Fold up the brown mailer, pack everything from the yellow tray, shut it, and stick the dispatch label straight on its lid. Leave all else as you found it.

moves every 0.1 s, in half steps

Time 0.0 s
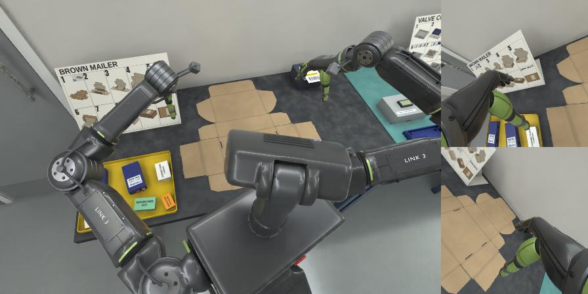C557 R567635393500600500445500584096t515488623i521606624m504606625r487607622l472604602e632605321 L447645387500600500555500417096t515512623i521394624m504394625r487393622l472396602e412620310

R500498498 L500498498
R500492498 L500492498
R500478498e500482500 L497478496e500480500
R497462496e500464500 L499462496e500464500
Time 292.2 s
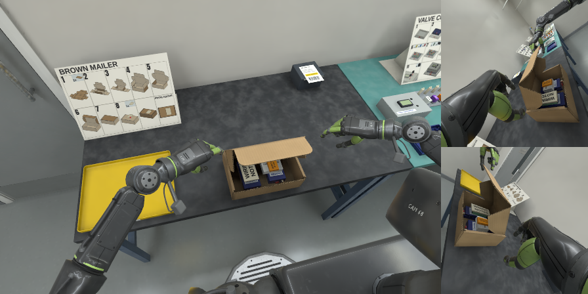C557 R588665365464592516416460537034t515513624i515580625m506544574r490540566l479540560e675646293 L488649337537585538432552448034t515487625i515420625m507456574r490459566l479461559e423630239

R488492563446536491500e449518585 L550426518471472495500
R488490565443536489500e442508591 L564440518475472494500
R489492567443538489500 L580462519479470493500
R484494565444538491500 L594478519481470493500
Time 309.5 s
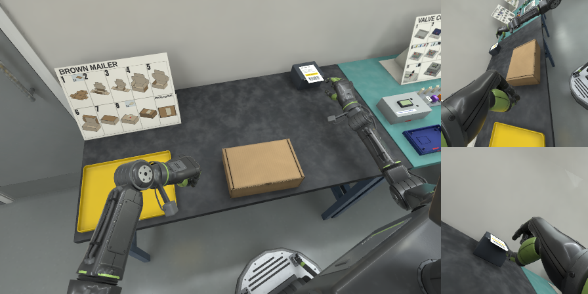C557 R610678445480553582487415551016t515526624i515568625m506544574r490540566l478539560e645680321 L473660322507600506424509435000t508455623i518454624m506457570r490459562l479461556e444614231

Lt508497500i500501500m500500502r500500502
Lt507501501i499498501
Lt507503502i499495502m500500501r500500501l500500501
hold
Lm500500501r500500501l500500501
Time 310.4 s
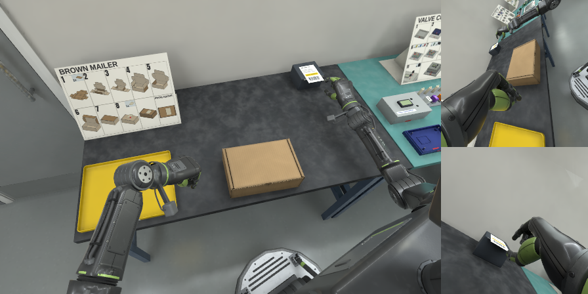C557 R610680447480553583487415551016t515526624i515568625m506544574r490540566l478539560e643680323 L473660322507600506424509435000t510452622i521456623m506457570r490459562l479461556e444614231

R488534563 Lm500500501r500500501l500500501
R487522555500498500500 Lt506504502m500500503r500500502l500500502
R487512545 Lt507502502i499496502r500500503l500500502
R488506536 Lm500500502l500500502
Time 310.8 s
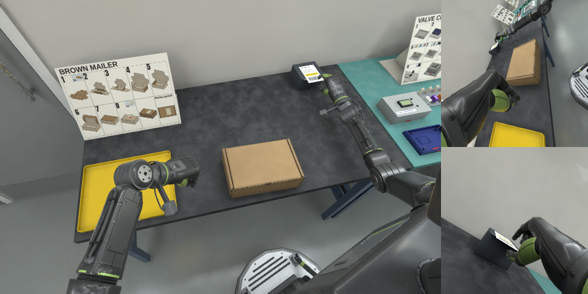C557 R608686460480553583487415551016t515526624i515568625m506544574r490540566l478539560e630676334 L473660322507600506424509435000t508455623i518455624m506457572r490460564l479461558e444614231

R489504530 Lt507503502i499495502
R492500526 Lt508489496i501509496m500500497r500500497l500500498
R494498513 Ll501500497
R498498502 Lm500500497
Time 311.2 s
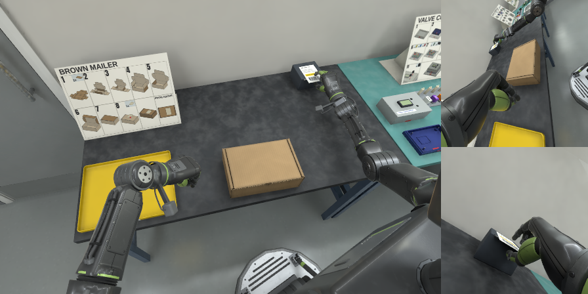C557 R606687466480553583487415551016t515526624i515568625m506544574r490540566l478539560e624671341 L473660322507600506424509435000t508453622i518456623m506456571r490460563l479461557e444614231

Lm500500497r500500497l501499498
Lm500500497l500500498
Lm500500497r500500497l500500498
Lm500500497r500500497l500500498
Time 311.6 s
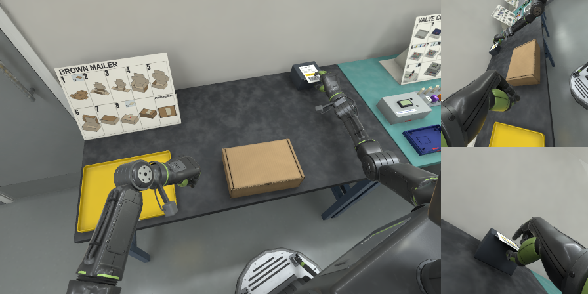C557 R606687466480553583487415551016t515526624i515568625m506544574r490540566l478539560e624671341 L473660322507600506424509435000t508453622i518456623m506456567r490460560l479460554e444614231

Lm500500497l500499498
Lm500500497r500499498l500499498
R501496496 Lm500499498
Lm500499498r499499499l500499499
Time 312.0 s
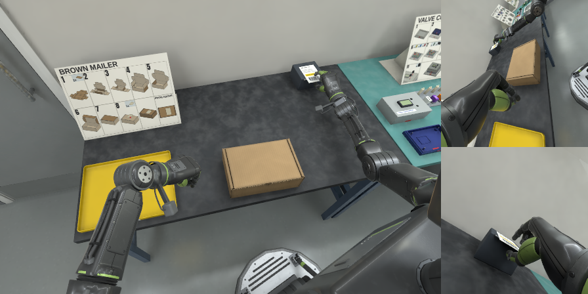C557 R606687466480553583487415551016t515526624i515568625m506544574r490540566l478539560e625671340 L473660322507600506424509435000t508453622i518456623m506455564r491459557l479459552e444614231

Lr499499499
R502498498 Lr499499499l500499499
Rt500505500i500496500 Lr500498499
hold
Rt500505500i500495500
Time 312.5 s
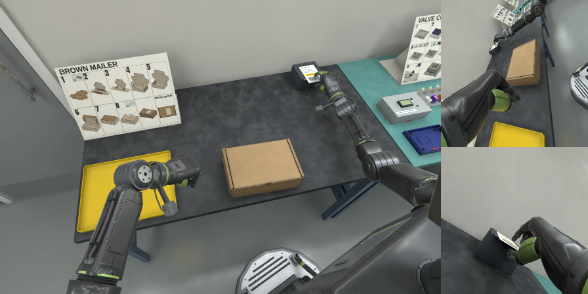C557 R607687466480553583487415551010t515530624i515565625m506544574r490540566l478539560e625671340 L473660322507600506424509435000t508453622i518456623m506455563r490457556l478458551e444614231

Rt500504500i500495500
Rt500504500i500495500
Rt500504500i500495500
Rt500504500i501495500
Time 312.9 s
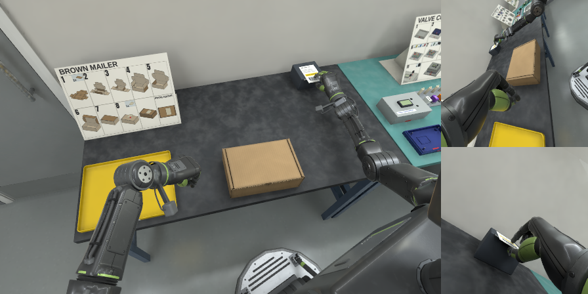C557 R607687466480553583487415551002t515534624i516559626m506544574r490540566l478539560e625671340 L473660322507600506424509435000t508453622i518456623m506455563r490457556l478458551e444614231

Rt500504500i501495500
Rt500504500i501495500
Rt500504500i500495500
Rt500505500i500498500
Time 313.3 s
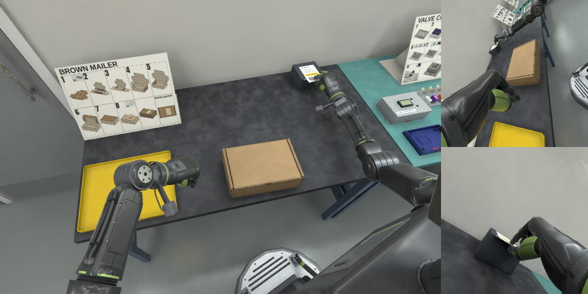C557 R607687466480553583487415551000t515538625i516555626m506544574r490540566l478539560e625671340 L473660322507600506424509435000t508453622i518456623m506455563r490457556l478458551e444614231

Rt500503499i500495498
Rt501508497i502490496m500500497r500501498l501501498
Rt502512495i503485494r500500497
Rt501512495i503485494m500500497r500500497l501500497
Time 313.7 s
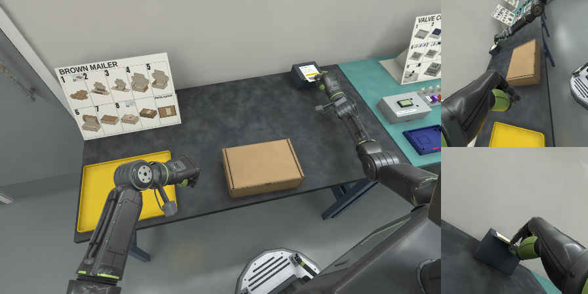C557 R607687466480552583488415551000t516541624i517554626m506544572r490540564l479540558e625671340 L473660322507600506424509435000t508453622i518456623m506455563r490457556l478458551e444614231

Rm500500497r500500497l500500497
Rt500510496m500500497r500500497
Ri501486494m500500497r500500497l500500498
Rm500500497r500500497l500501498
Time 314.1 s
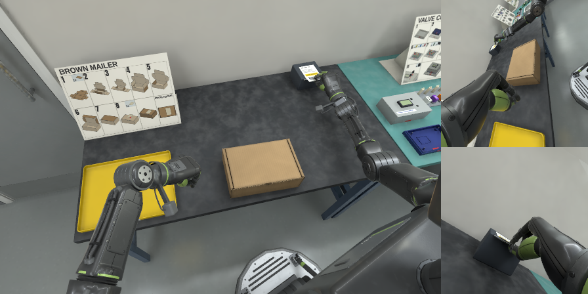C557 R607687466480552583488415551000t515541623i516554625m506544568r491540560l479540555e625671341 L473660322507600506424509435000t508453622i518456623m506455563r490457556l478458551e444614231

R502500489
R507496479t501510496m500500497r500501497l500501498
R511494466
R513488457m500500497l500501498
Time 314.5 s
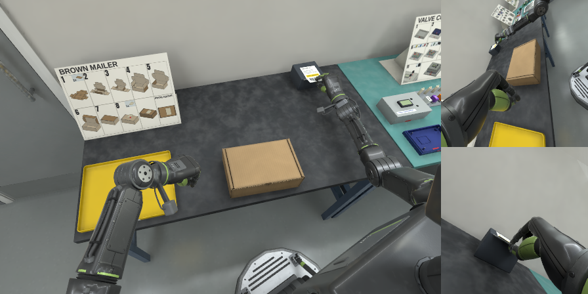C557 R607686462480553583487415551000t515541623i516553625m506544565r491541557l478541552e628674337 L473660322507600506424509435000t508453622i518456623m506455563r490457556l478458551e444614231

R516484459i503485494m500501498r499501499
R514480461
R514474459i502487495m500501499r499501499
R513468457500502500500i501488495r500502499
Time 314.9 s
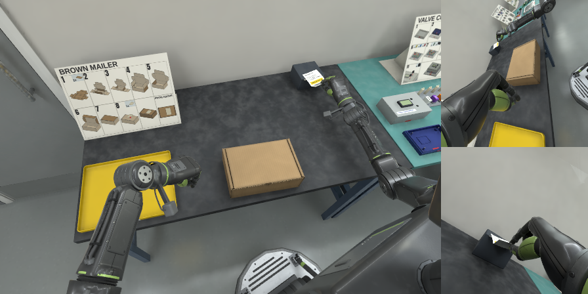C557 R610682453480553582487415551000t515541623i517551625m506545563r490542556l478542551e638678329 L473660322507600506424509435000t508453622i518456623m506455563r490457556l478458551e444614231

R515462455
R515452453
R517440453
R517426453
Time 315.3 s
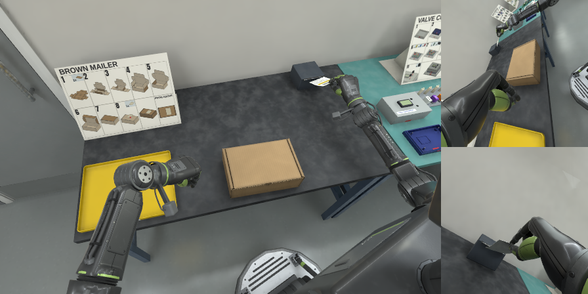C557 R613671443480553582487415552000t515541623i517551625m506545563r490543556l478542551e651677322 L473660322507600506424509435000t508453622i518456623m506455563r490457556l478458551e444614231

R517414453500500502500
R515412453t503511496e575452490
R510432464e556458495
R505466481e526478498
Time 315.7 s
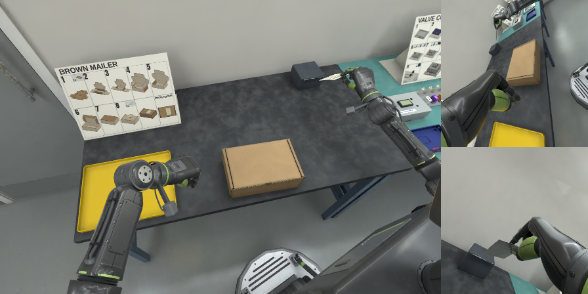C557 R614656434479553582487415552000t515541623i517551625m506545563r490543556l478542551e666668319 L473660322507600506424509435000t508453622i518456623m506455563r490457556l478458551e444614231

Re504496499
hold
hold
hold
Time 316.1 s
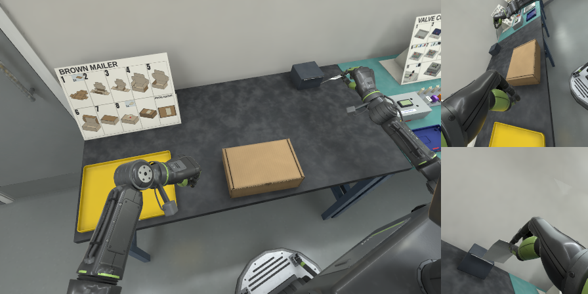C557 R614656435479553582487415552000t515541623i517551625m506545563r490543556l478542551e666668319 L473660322507600506424509435000t508453622i518456623m506455563r490457556l478458551e444614231

B500501499
B500505491
B499512476
B499520458
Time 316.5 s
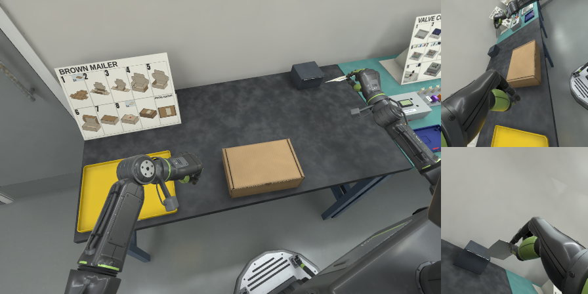C557 R621656431483553583490415552000t515541623i517551625m506545563r490543556l478542551e667668315 L474660326507600506421509439000t508453622i518456623m506455563r490457556l478458551e442614234

B499527445
B499532437
B499534433
B499533434
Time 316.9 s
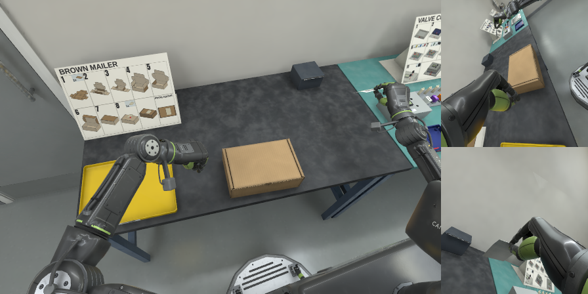C557 R642656412499553585500415553000t515541623i517551625m506545563r490543556l478542551e666668291 L478660336508600505411509455000t508453622i518456623m506455563r490457556l478458551e430614252

B499529441
R504500499500502500500 B499524452
B500516468
B500507486
